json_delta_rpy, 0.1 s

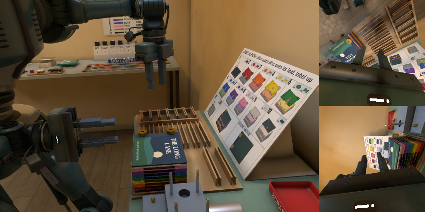R 360 -37 176, 93 36 0, 4 -10 -99, 30. L 391 204 214, 1 -1 -100, 44 90 0, 38. Base. Camera 603 -435 421, -28 88 -39, 96 29 -5

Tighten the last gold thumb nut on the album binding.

{}
